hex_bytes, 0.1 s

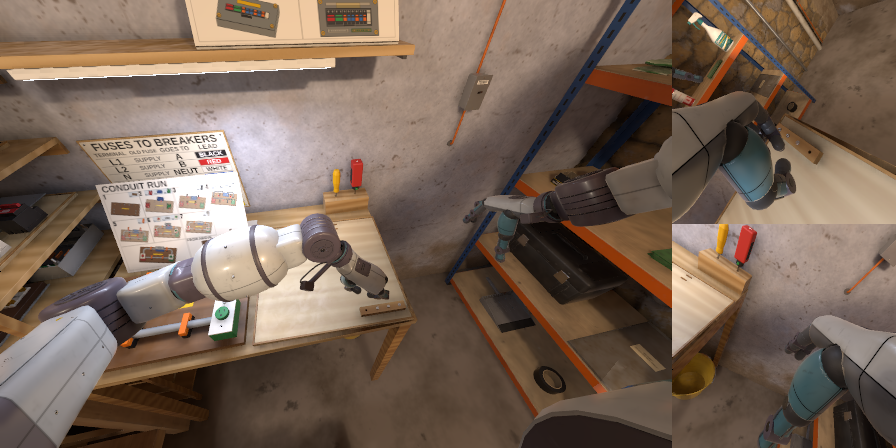R 416 467 422, 0 100 0, -14 0 99, 119, tips 21 -14 152, 30 130 154, 6 130 155. L 80 586 313, 5 98 19, -96 0 28, 4, tips 24 -40 133, 26 -76 135, 9 -54 92. Base. Head -8 45. Camera 1528, 0 71 71, 100 0 0

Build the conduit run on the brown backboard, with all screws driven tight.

8008008008008008000008008008008008008008008008007D67598748107F3846F59800800800800800800800800800800800800800800
